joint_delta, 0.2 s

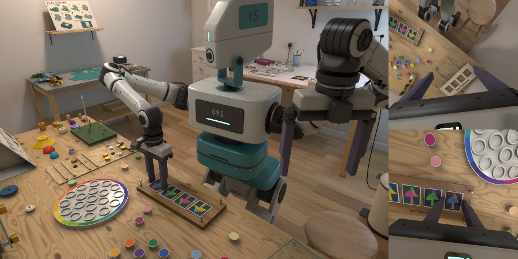R joints 120 34 -114 121 -71 73 82, 358 -121 28, 0 0 -100, -5 -100 0, 55. L joints 159 54 -129 83 -56 115 -121, 383 394 298, 0 -1 -100, -59 81 -1, 128. Torso joints 197. Base. Camera 907 479 617, -71 -55 -43, -60 80 -3

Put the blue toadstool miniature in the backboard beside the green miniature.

R500500500500500500500515 B500500500
